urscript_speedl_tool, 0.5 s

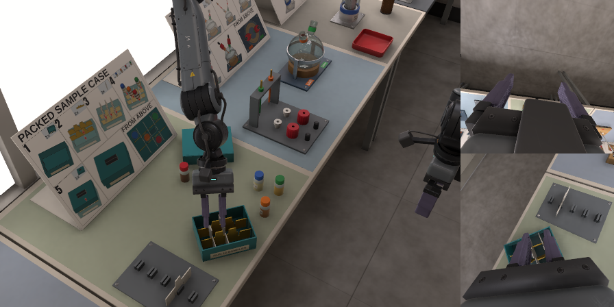R -35 997 721, 4 80 -60, -100 0 -6, 28. L 429 851 687, -1 100 0, -54 -1 -84, 94. Base. Camera 1112, 0 73 69, 100 0 0

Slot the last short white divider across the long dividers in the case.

speedl(in_tool([0.090, 0.084, 0.065, -0.38, 0.00, 0.53]), a=5) # right
rq_move(179) # right
speedl(in_tool([0.000, 0.000, 0.000, 0.00, 0.00, 0.00]), a=5) # left
rq_move(0) # left
set_base([0.000, 0.000, 0.000])
